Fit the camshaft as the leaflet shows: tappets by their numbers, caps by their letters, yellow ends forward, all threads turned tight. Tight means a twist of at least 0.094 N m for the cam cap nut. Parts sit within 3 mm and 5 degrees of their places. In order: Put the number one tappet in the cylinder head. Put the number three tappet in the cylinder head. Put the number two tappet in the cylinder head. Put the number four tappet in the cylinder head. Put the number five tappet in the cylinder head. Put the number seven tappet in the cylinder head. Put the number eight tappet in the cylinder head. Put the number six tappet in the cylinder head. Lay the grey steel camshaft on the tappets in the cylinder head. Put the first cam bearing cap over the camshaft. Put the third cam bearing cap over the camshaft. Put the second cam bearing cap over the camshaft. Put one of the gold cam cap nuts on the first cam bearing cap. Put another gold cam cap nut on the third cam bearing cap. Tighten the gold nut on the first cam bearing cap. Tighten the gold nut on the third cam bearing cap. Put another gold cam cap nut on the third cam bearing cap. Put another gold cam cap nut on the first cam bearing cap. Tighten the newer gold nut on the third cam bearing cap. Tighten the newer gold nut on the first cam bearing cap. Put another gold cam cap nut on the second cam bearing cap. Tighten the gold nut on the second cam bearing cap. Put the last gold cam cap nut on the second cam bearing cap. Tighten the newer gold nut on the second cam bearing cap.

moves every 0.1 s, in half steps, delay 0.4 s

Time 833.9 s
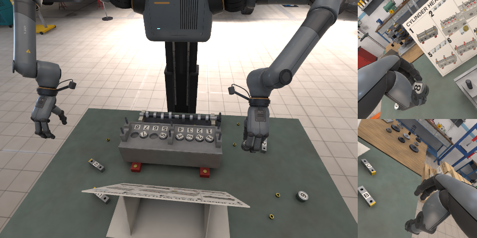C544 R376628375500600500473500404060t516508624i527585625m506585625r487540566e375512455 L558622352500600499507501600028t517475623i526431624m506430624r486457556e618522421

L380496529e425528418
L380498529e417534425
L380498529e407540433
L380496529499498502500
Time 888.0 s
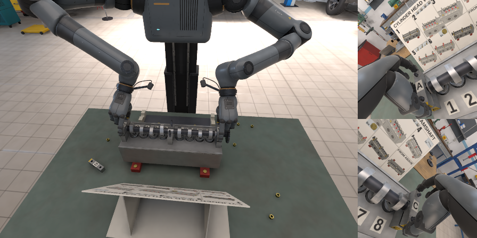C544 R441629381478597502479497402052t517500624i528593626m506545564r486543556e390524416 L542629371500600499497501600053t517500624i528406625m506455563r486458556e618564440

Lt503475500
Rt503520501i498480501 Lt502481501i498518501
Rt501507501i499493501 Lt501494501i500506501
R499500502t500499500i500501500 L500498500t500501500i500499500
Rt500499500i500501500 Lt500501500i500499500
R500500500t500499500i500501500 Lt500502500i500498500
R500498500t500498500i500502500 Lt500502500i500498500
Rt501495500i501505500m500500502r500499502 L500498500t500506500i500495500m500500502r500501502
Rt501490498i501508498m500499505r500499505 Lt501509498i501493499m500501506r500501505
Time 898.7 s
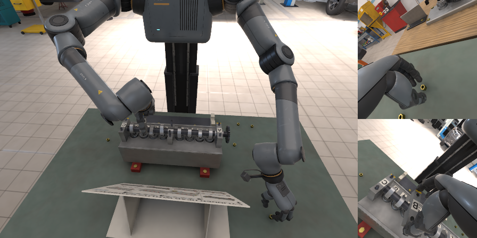C544 R470615372499600500500500600052t517500624i528594625m506545563r486543556e412546401 L580664309500600500444500583025t517474624i525432625m506432625r487460567e588572405

R519512504499506497500t502517501i498483501
Rt502518501i498481501
R498500499t503520500i498479500
hold
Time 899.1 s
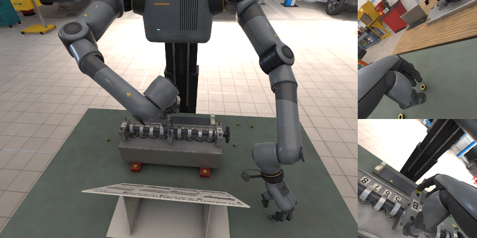C544 R491617376499600500519500598052t517500624i528594625m506545563r486543556e422551398 L580664309500600500444500583025t517474624i525432625m506432625r487460567e588572405

Rt503522500i498478500
R497504501500502500500t502521500i498479500
R496508500t502520500i498481500
R496508500500502500500t502519501
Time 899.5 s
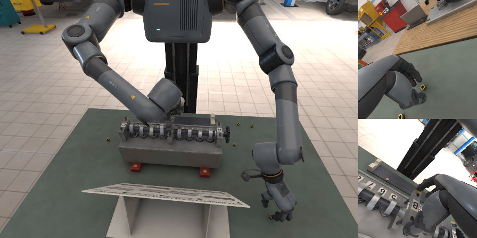C544 R492618376500600500521500598052t517500624i528594625m506545563r486543556e423552398 L580664309500600500444500583025t517474624i525432625m506432625r487460567e588572405

R497508501t503518501i498482501
R499508502t503517501i498483501
R500508500t503517501i498484501
R500508500i498483501
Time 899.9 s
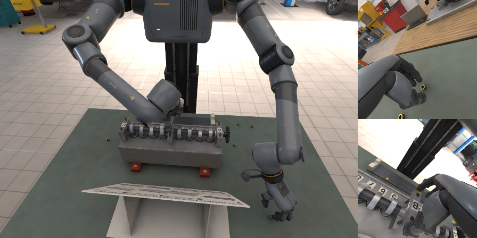C544 R492619376500600500521500598052t517500624i528594625m506545563r486543556e422552398 L580664309500600500444500583025t517474624i525432625m506432625r487460567e588572405

R499508502t502518501i498481501
hold
R500500500t502519500i498480500
Rt502521500i498479500
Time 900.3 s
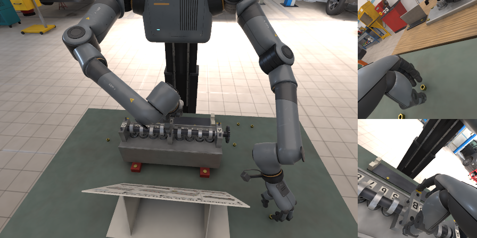C544 R492620376500600500522500598053t517500624i528594625m506545563r486543556e422553398 L580664309500600500444500583025t517474624i525432625m506432625r487460567e588572405

Rt502522500i498478500
R500500500t502521500i498480500
R500508500t502520500
R500516500t503519501i498481501
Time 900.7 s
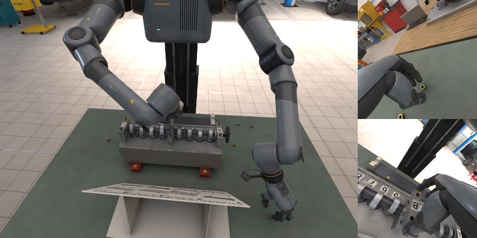C544 R491622376500600500522500598052t517500624i528594625m506545563r486543556e423553398 L580664309500600500444500583025t517474624i525432625m506432625r487460567e588572405

R502522501t503518501i498482501
R502524501t503517501i498483501
R499522502i498482501
R499518502t502519500i498480500
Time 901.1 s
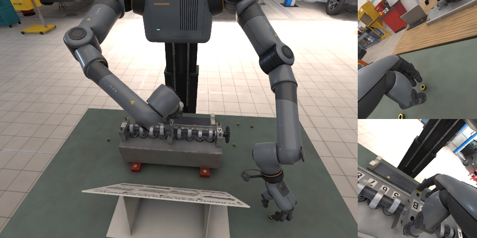C544 R492623376500600500522500598052t516500624i528594625m506545563r486543556e423554398 L580664309500600500444500583025t517474624i525432625m506432625r487460567e588572405

R500514500t502520500
R500508500
R500504500t502519501i498481501
Rt502518501i498482501
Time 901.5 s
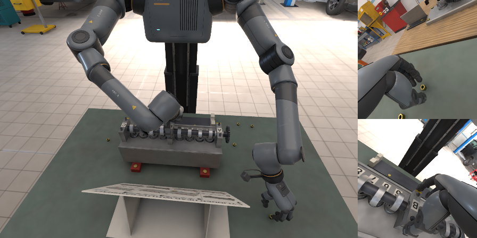C544 R492628376500600500522500598053t517500624i528594625m506545563r486543556e424556399 L580664309500600500444500583025t517474624i525432625m506432625r487460567e588572405

Rt502516501i498483501
Rt503516501
Rt502513501i499487501 L501500498500504500500
Rt501504501i500496501 L506508494500524500500e503490495
R499500502t500499500i500501500 L511518490502542501500e500492493
Rt500499500i500501500 L510524487500542500500
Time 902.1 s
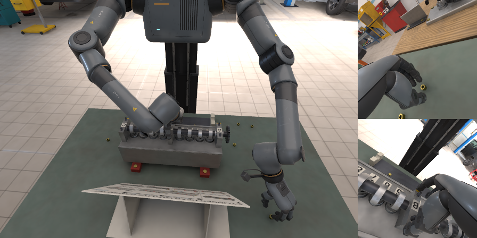C544 R492629376500600500522500598053t517500624i528594625m506545563r486543556e425557399 L580664309500600500444500583025t517474624i525432625m506432625r487460567e588572405

R500500500t500499500i500502500 L507528488500532500500
Rt500498500i500502500 L504526493499518502500
Rt500494500i500505500m500500502r500499502 L501522498497506501500
R500498500t501490498i501508499m500500506r500499505 L502512501
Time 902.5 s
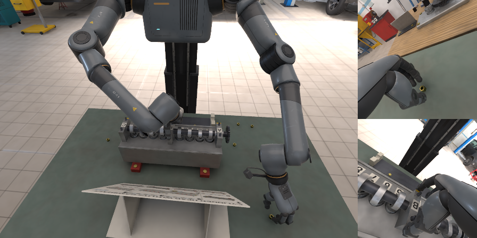C544 R492629376500600500522500598055t517498624i528596625m506545563r486543556e425556399 L581666307500600501462499592025t517474624i525432625m506432625r487460567e588571404

R500492500m500498507r500498506
R500476500m500499507r500498506
R496458500m500500506r500499505
R481444500
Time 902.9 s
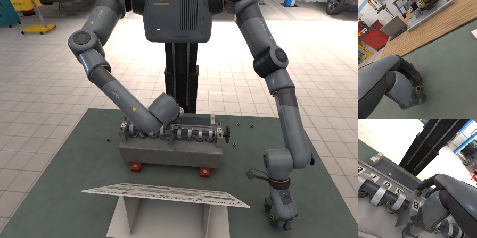C544 R492629376500600500522500598063t516494624i529601625m506545564r487542558e424557399 L582671306500600500473500596025t517474624i525432625m506432625r487460567e582573402

R470440503r500500502
R468458502m500500501
R471480502r500500501 Lt499499499
hold
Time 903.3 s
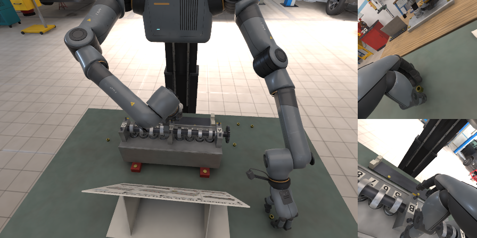C544 R491623376500600500522500598069t517488622i529604624m506544573r487540565e423554399 L582671306500600500473500596026t517474624i525432625m506432625r487460567e582573402

R496500500
hold
hold
hold
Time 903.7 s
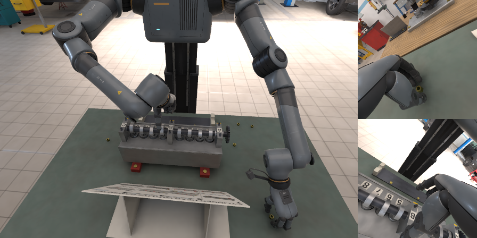C544 R484615377500600499522500598069t517488622i529604624m506544575r487540566e415550400 L582671306500600500473500596025t517474623i525432625m506432625r487460567e582573402

Lt500500501
hold
Lt500501501m500500499
Rm500500505 Lm500500499
Rm500504522
Ri500502499m500527542
Rm500550542
Rm500558525
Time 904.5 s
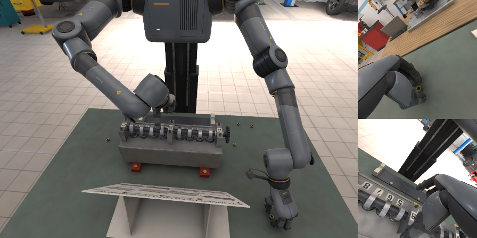C544 R484615377500600500522500598069t517488622i529604624m506544575r487540567e415550400 L582671306500600500473500596024t517473624i525432625m506432624r487460567e582573402

Rm500532508 Lt500502500
Rm500518500 Lm500500501
hold
hold
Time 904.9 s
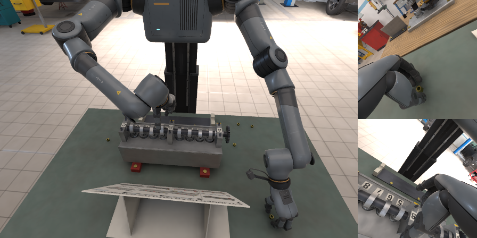C544 R484615377500600500522500598081t517488622i529603625m506567617r487540567e415550400 L582671306500600500473500596024t517473624i525432625m506432624r487460567e582573402

hold
R495474501500486500500t499511502i500498500m500495500 Lt500497500i500504500m500505500
R485448505500468500500t499517502i499492500m500489500 L499502502t500496500m500506500
R458438512500452500500t500517501i499490499m500488500 Li500505500m500506500
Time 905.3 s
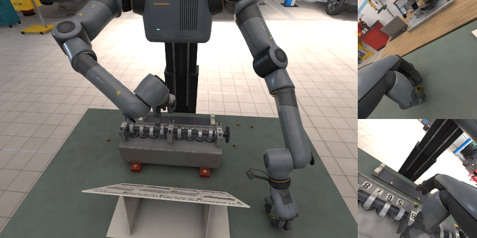C544 R484615377500600500522500598096t517487622i529602625m506606625r487540567e415550400 L582671306500600500473500596025t517474623i525432625m506432625r487460567e582573402

R427440522499440502500t500513500m500488500e462438505 Lt500495500i500505500m500506500
R401456530499434502500t500512500i499493499m500488500e451416513 Lt500495500i500505500m500506500
R387478533501432503500t500514500i499490500m500488500e442404524 Lt500495500i500505500m500506500
R382494535501430503500t500516500i499487500m500488500e441422537 L500502500t500494500i500505500m500506500
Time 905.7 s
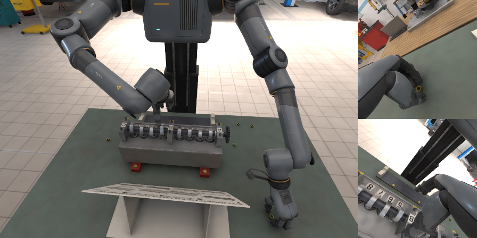C544 R483609377501600500510500599086t517496623i528598626m506601625r487540567e415546399 L582671306500600500473500596021t517473624i525435625m506436625r487460567e582573402

R381504536501430503500i499488500m500488500e435448550 Lt500494500i500505500m500506500
R382516535501430503500t500507500i499488500m500488500e435466559 L502502501t500498499i499506500m500504499
R385526534501430503500t500501500i499490500m500489500e438470566 Lt501494498i500502499m500502498
R390546532501430503500t500502500i500495500m500495500e444478567 Lt501490497i500503498m500504497r500500498
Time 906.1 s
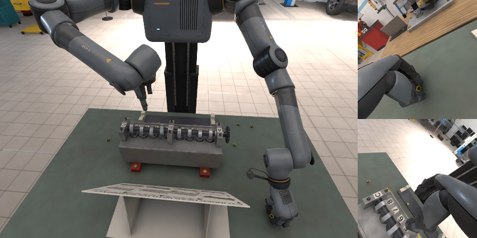C544 R463600384501600499463501593055t517514624i527586625m506586625r487540567e404530403 L582671306500600500473500596010t516469624i525441625m506443625r487460567e582573402

R399564529501428503500t500500499i500499500m500499500 Lt502485495i500505497m500505497r500500497
R416582524501428503500t500505499i500498500m500498499r500500499
R429596521501430503500t500499500i500499500m500499500r500500501 L498498499500498500500r500500497
R444608516499430502500t500503499i500497499m500497499r500500499 L498480499500488500500t500489497i499507498m500506497r500500497
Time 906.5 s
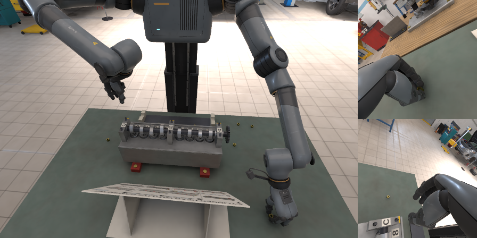C544 R434604393501600499417501556028t517525624i526569625m506569625r487540567e387519419 L582671306500600500473500596006t516468624i524444625m506447625r487460567e583573402

R458616512499430502500t500499501i500499500m500500501r500500501 L498462503502474501500r500500497
R471618510499430502500t500502500i500499500m500499500r500500499 L493452512502450501500
R479616508499432502500t500505499i500497500m500498499r500500498e507546483 L486450520501426498500r500500497
R485610505500438500500t500499500i500501500m500501500r500500501 L481452524501410498500e489468472
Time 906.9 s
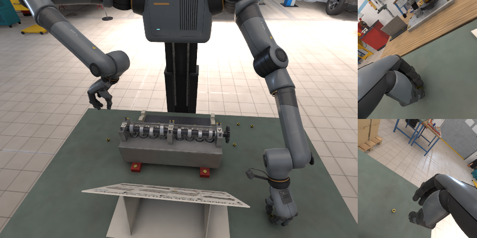C544 R417623398500600500400500506025t517527623i525568625m506568624r487540567e381522429 L582671306500600500471500596003t517465623i524443625m506447625r487460563e584572403

R491602504498444499500m500501500r500500501 L476454528501404498500e468460453
R496582502498454499500 L474456531501406498500r500499498e457472458
R502560504501466498500e547518440 L472460535501408498500e451490469
R501532503500482500500e554496428 L472462539503406499500
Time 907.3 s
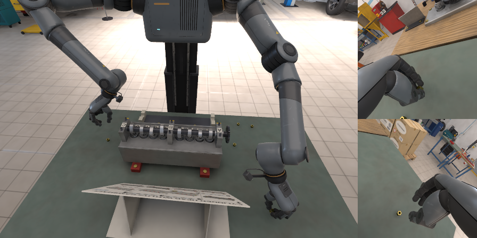C544 R411645400500600500408500461021t517529623i525566624m506567624r487540566e381529427 L580662309499600500440500580004t517466623i524444625m506447625r487460560e589569403

R498508496499494502500e531496463 L471464541502404501500r500498499
L468464542502402501500e438484470
L466464542502402501500
L463462543502404501500
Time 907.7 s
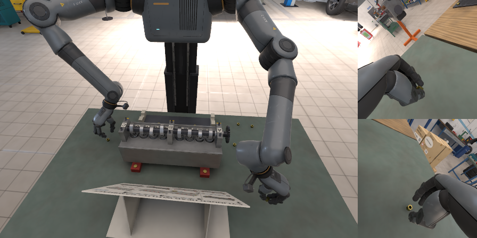C544 R410663401501600501427501432024t517526623i525568624m506568624r487540567e387537420 L575652315500600499402500522004t517466623i524444625m506447625r487459557e581563395

L465468544503404502500
L467470543503404502500
L467470543501402503500
L466470545501402503500
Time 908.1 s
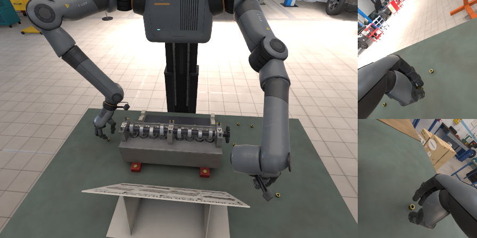C544 R410664401500600500429500430025t517526623i525568624m506568624r487540567e391536415 L568644325501600498418500443004t517466623i524444625m506447625r486457556e568560389

L466468545501404503500
L466468545501404503500
L469470544501402503500e583526556
L467470543501402505500e587522565
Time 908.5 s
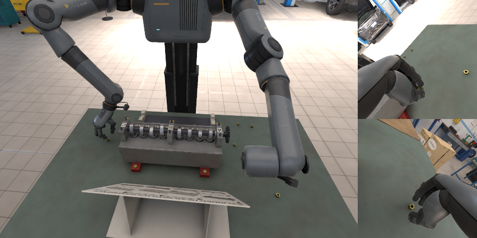C544 R410664400500600500429500430025t517526623i525568624m506568624r487540567e391537415 L561637334501600499477499403004t517466623i524444625m506447625r486457556e571562390

L466470545501402505500
L466470545501402503500t499489497m500505498
L466468545501404503500
L464468546500404504500e554530604
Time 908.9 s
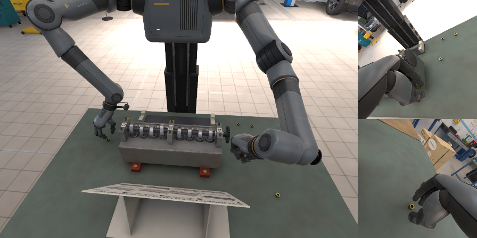C544 R410664401500600500429500430025t517526623i525568624m506568624r487540567e391536415 L554630344502600499548498412004t517466623i524444625m506447625r486457556e589568402

L465470544500402504500e548524607
L468474542500408504500t502488496i500505498m500506497e540512598
L471478537501418503500e532504584
L478490529501436503500
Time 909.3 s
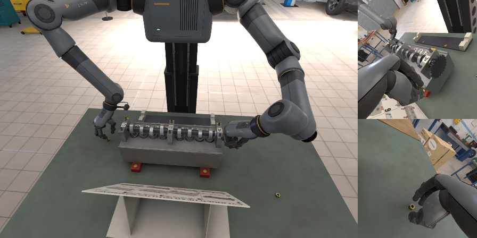C544 R410664401500600500429500430025t517526623i525568624m506568624r487540567e391537415 L548624352502600500591498458004t516466624i524444625m506446625r486457556e600573417

L483502520499456502500
L489504510499476502500
hold
hold
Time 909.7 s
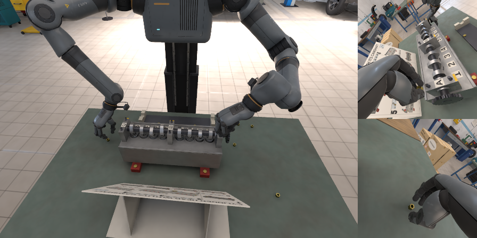C544 R410664401500600500429500430025t517526623i525568624m506568624r487540567e391537415 L541618362501600500595499531004t517465623i524443625m506446625r486457556e610576441

hold
R492510493500506500500 L504506498
R486520489500510500500 L505512499
R487526490500510500500 L503512499
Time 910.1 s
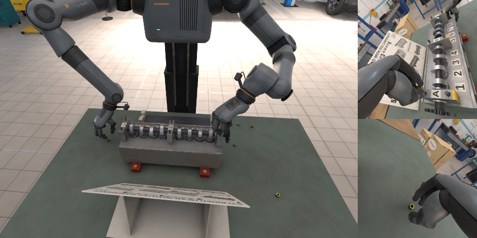C544 R410664401500600500429500430025t517526623i525568624m506568624r487540567e391537415 L539619364500600499589500545004t517465623i524443625m506446625r486457556e611577444

R491528492 L501508498
R495526497500502500500 L500508500
R500520500 L500508500
R500510500 L502508501t499489497i499507498
